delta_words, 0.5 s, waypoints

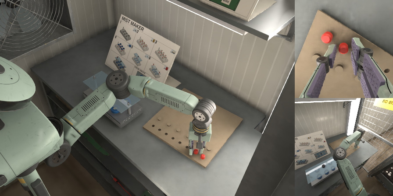R 206 1036 717, 0 100 1, -99 0 14, 28. Camera 1074, 0 71 70, 100 0 0

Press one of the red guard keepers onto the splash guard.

R right 0 cw 1 close 21
